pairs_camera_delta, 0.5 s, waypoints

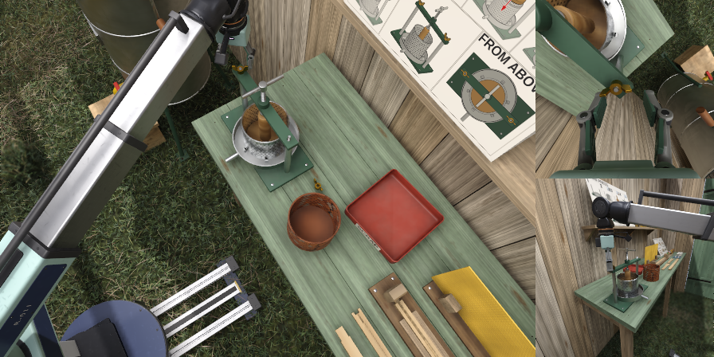R -77 -300 950, 2 36 93, -98 -17 8, 54. Base. Camera 1003, -2 -36 -93

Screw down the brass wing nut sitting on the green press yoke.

position x=+9 y=+5 z=-2 rotation rx=+0.0 ry=+0.1 rz=+0.0 grip=+1 | base forward=+0 left=+0 turn_left=+0.0
